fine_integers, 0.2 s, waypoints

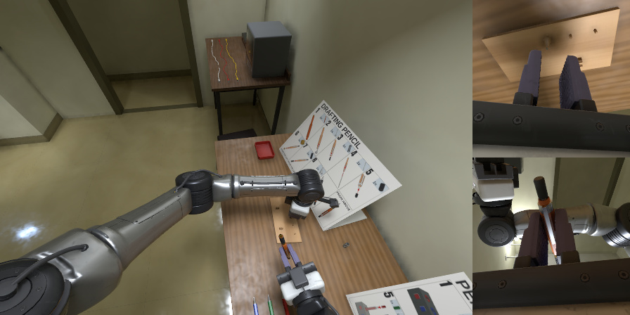R 408 42 176, 55 80 -25, -83 49 -26, 12. L 578 96 78, 0 -1 -100, -93 -38 1, 24. Base. Camera 216 51 750, 46 42 -78, 68 -74 0
40787,4199,17572,-10761,15110,4920,1247,57763,9641,7761,25962,-17447,53,2370,0,0,0

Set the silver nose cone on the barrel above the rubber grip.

40828,4168,17558,-10824,15057,4807,0,58097,9611,7040,26274,-17190,71,2370,-5,2,-2
